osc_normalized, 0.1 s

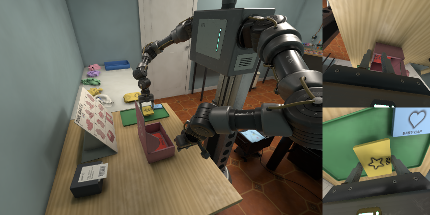R 413 -260 48, 0 18 -98, -100 1 0, 79. L 381 262 143, 0 -42 -91, 100 0 0, 30. Base. Camera 645 684 667, -29 -80 -53, -94 35 0

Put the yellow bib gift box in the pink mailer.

[0.021, 0.138, 0.079, 0.000, 0.000, 0.000, -0.41, 0.000, 0.000, 0.000, 0.000, 0.000, 0.000, 0.46, 0.000, 0.000, 0.000]
